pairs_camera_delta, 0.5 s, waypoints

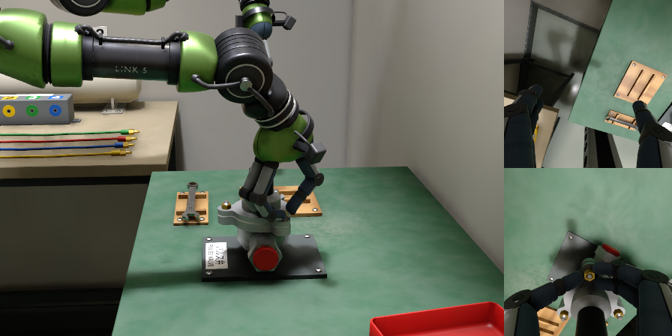R 45 69 957, 1 95 32, -80 20 -56, 13, tips 0 -16 129, 12 14 130, -12 15 131. L 9 -176 1363, 0 95 31, 32 29 -90, 126, tips 0 75 145, 12 -73 147, -12 -74 147. Base. Camera 457, 0 -95 -32

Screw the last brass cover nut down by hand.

R: position x=+0 y=-9 z=-3 grip=+7 thumb thumb_x=+0 thumb_y=-4 thumb_z=+0 index index_x=+0 index_y=+3 index_z=+0 middle middle_x=+0 middle_y=+4 middle_z=+0 | L: position x=+0 y=+0 z=+0 thumb thumb_x=+0 thumb_y=+0 thumb_z=+0 index index_x=+0 index_y=+0 index_z=+0 middle middle_x=+0 middle_y=+0 middle_z=+0 | base forward=+0 left=+0 turn_left=+0.0
